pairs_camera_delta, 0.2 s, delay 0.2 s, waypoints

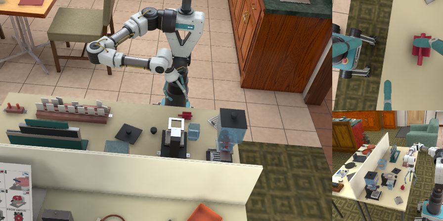R 85 -84 1861, 33 67 66, -39 74 -55, 103, tips 0 -58 200, 50 29 200, -50 29 200. Camera 1357, 6 -70 -71

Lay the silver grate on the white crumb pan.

position x=+63 y=+28 z=-26 rotation rx=-3.0 ry=-18.3 rz=-8.8 grip=+1 thumb thumb_x=+0 thumb_y=+1 thumb_z=+0 index index_x=+0 index_y=+0 index_z=+0 middle middle_x=+0 middle_y=+0 middle_z=+0
